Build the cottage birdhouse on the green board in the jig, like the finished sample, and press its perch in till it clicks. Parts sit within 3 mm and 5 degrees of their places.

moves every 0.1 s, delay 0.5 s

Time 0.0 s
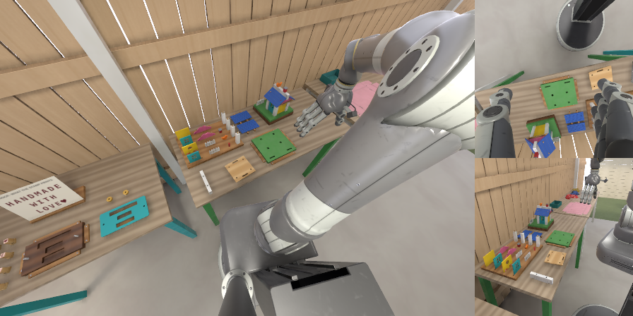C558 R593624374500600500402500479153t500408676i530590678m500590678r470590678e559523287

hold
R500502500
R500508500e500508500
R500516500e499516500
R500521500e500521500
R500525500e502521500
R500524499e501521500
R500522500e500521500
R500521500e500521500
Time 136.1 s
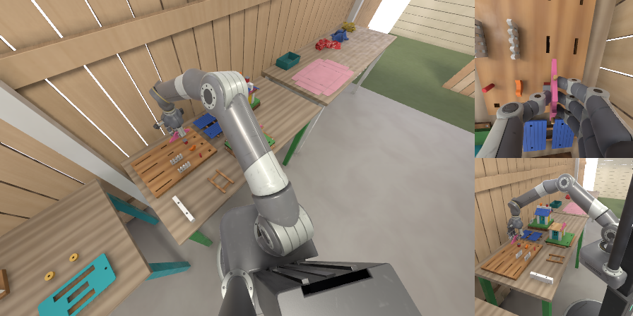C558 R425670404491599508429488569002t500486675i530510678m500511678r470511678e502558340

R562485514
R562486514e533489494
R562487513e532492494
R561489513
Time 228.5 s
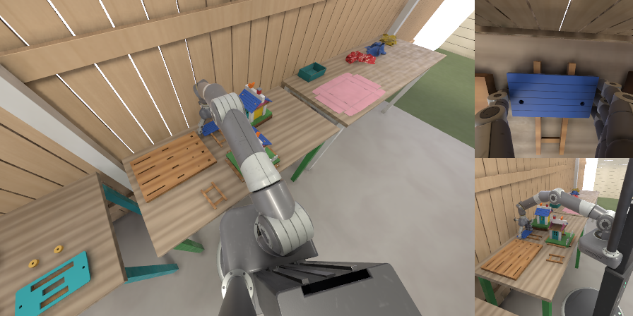C558 R460696439502600502581497558153t500409676i530587679m500588678r470587678e496590354

hold
R500496500
R501492499
R503485494501497499500
R506479488501492498500
R510472478502486496500e506455483
R515469469503481493500
R519469464503478491500
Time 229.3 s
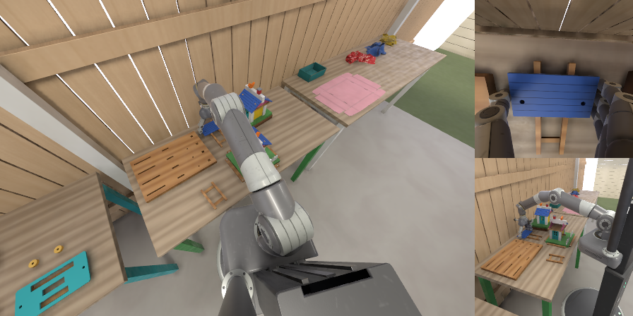C558 R460695439503600502581497558153t500409676i530586678m500587678r470586678e496588354

R520471462502477491500
R520473462502476490500
R522473462501476489500
R521474461500476488500
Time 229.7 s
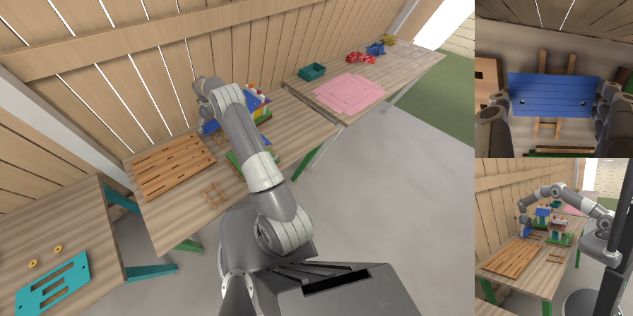C558 R463685432506600506571491570153t500409676i530586678m500587678r470586678e498570346

R522476461499477487500
R522477461499477487500
R522478462498477486500
R524479462498477485500
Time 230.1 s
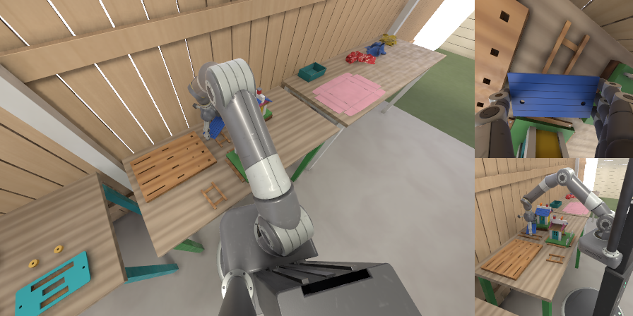C558 R472673416516598515539480590153t500409676i530586678m500587678r470586678e501549330

R525481463497478485500
R526482463496478485500
R526485464496478484500
R527491468496480484500
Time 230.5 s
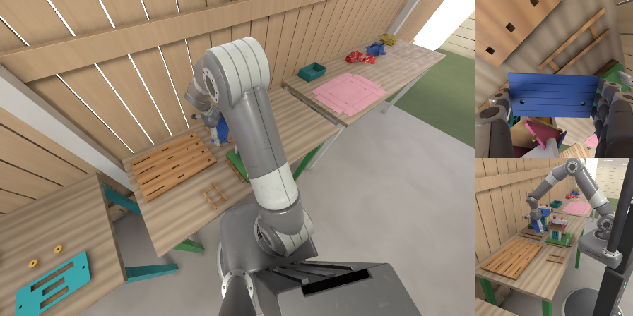C558 R482662399527594523500476597153t500409676i530586678m500587678r470586678e505535314

R527497474496483486500
R523507487496489490500
R518515498498495494500
R512515503
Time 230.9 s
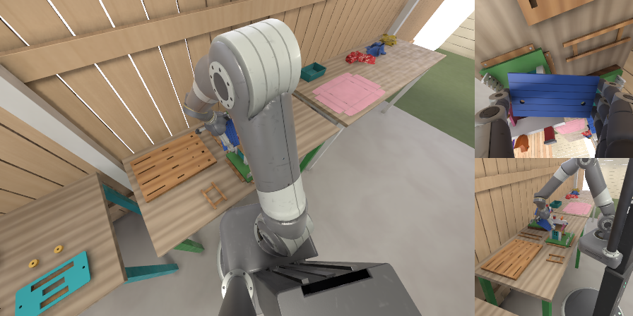C558 R494654383537588531462483591153t500409676i530586678m500587678r470586678e512526299

R506509503
R504504502500500500500
R502503501
R501502501
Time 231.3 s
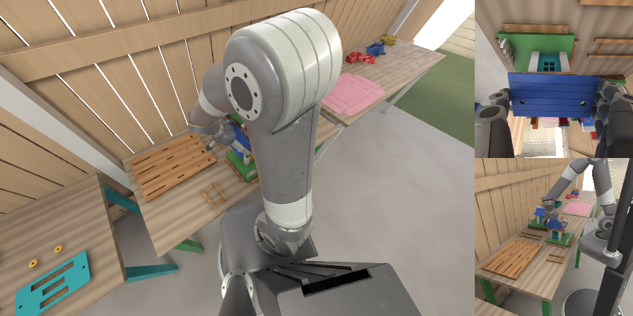C557 R505654374544582536441496580153t500409676i530586678m500587678r470586678e514525296

hold
hold
hold
R502502501
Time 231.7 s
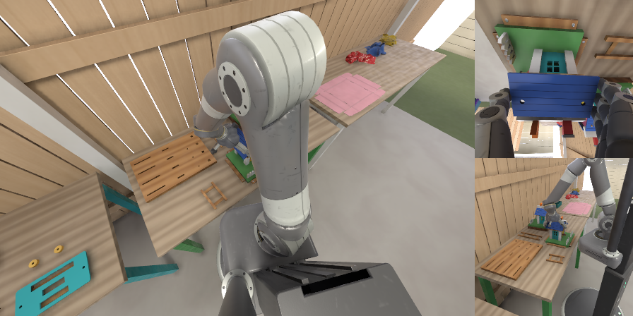C558 R508658375545582537440497580153t500409676i530586678m500587678r470586678e513526298

R505504502499500499500
R505505503
R503505503
R503505501
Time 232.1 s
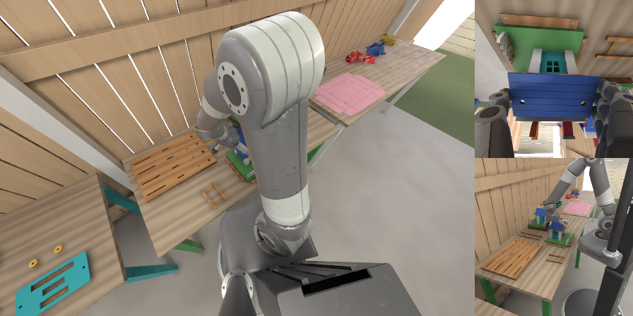C558 R508658375544582537440497580153t500409676i530586678m500587678r470586678e513526298

R503504501
R502503502
R502503502
hold
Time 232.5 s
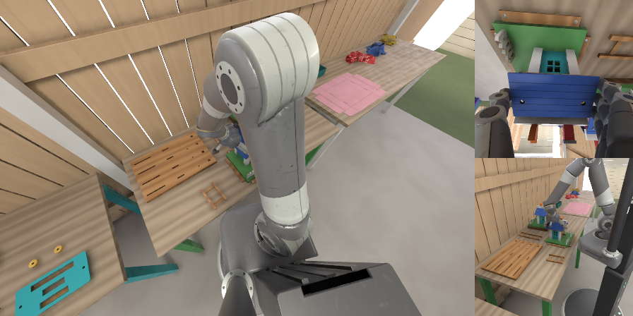C558 R509660376545582536440498580153t500409676i530586678m500587678r470586678e512527300

hold
Rt500504502m500498501r500497501
Rt500501500i500499500m500499500r500499500
R500500499t500499500i500501500m500501500r500501500
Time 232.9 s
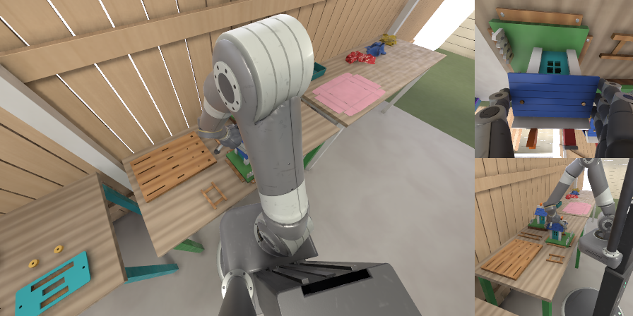C558 R510662377545582536440498580153t500409676i530586678m500587678r470586678e511527301

Rt500498500i500502500m500502500r500502500
Rt500497499i500504500m500504499r500504500
Rt500496498i500504499m500504498r500504499
Rt500496498i500506498m500506498r500506498
Rm500505498
Rr500503498
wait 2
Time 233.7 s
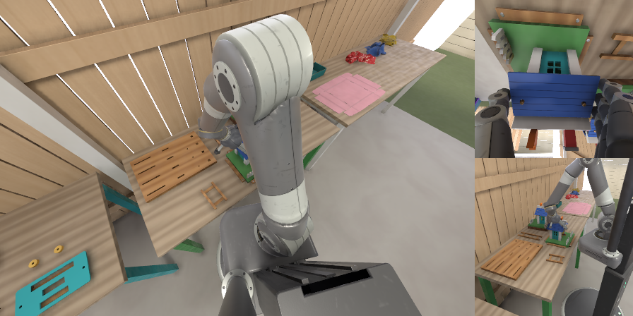C558 R510662377545582536440498580153t500406675i530590678m500590678r470590678e511527301

hold
hold
hold
hold
R500499500
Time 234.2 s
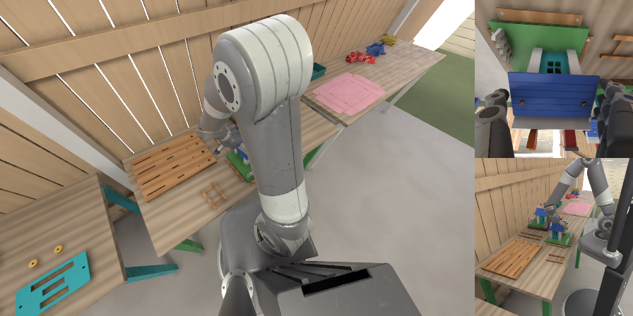C558 R510662377545582536440498580153t500402673i530595676m500595675r470595675e511527301

R499498500
R496494498
R493487494
R489474488
R489463482
R499456479
R510454480
R513457487
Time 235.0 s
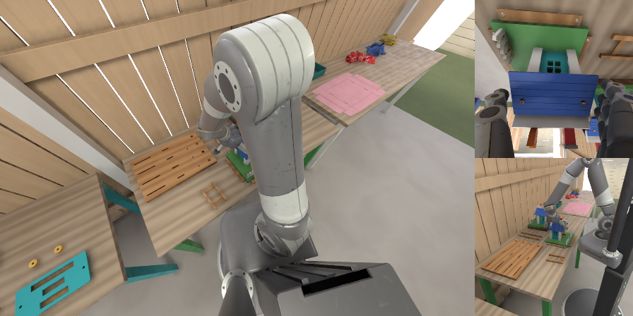C558 R509660376545582536440498580153t500402673i530595676m500595675r470595675e513526298

R510463494
R505476498
R502487500
R501493501
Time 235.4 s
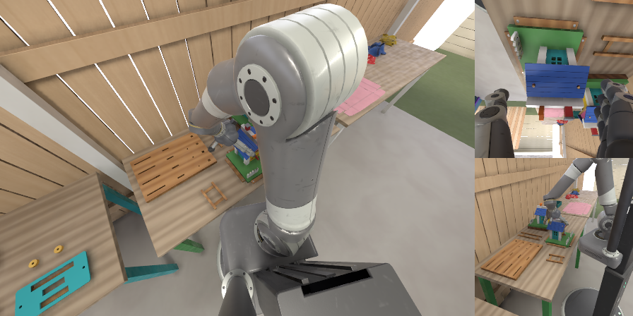C558 R507643368545582536440498580153t500402673i530595676m500596675r470595675e525520284

R500496501
R500498500
hold
hold
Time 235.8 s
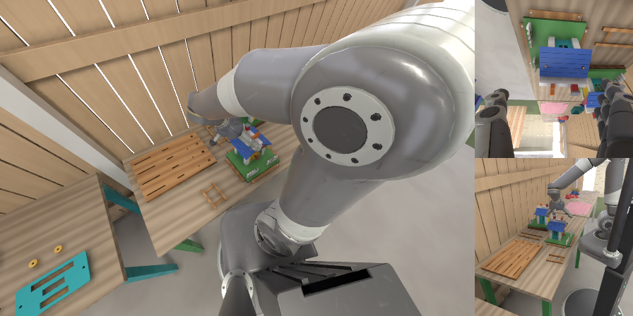C558 R511630365545582536440498580153t500402673i530595676m500596675r470595675e532519276

hold
hold
hold
hold
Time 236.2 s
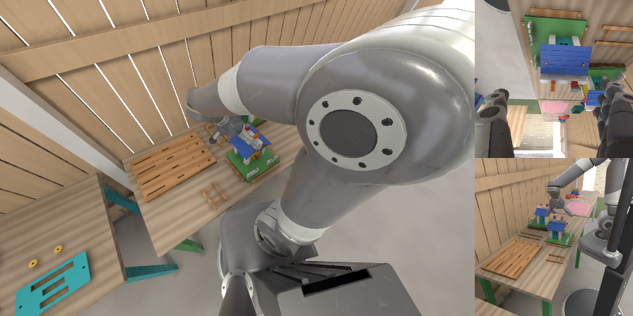C558 R511628366545582536440498580153t500402673i530595676m500596675r470595675e532519276

hold
hold
hold
hold
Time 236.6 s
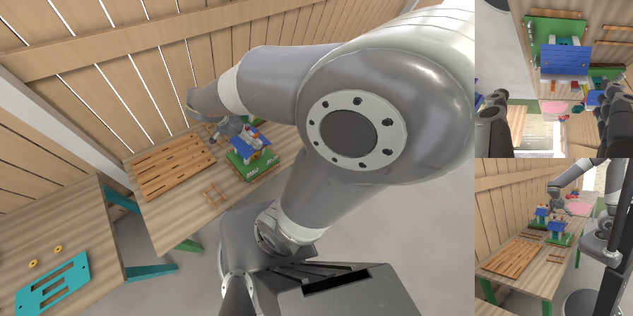C558 R511628366545582536440498580153t500402673i530595676m500596675r470595675e532519276

hold
hold
hold
hold
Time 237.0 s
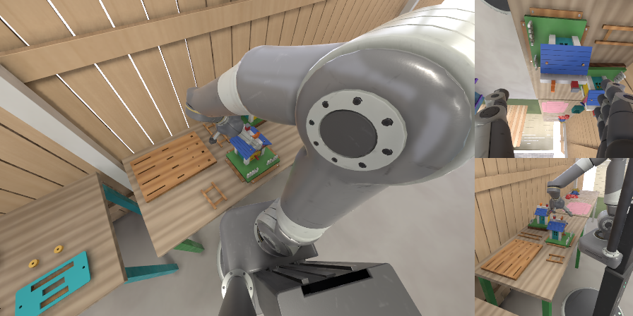C558 R511628366545582536440498580153t500402673i530595676m500596675r470595675e532519276

done
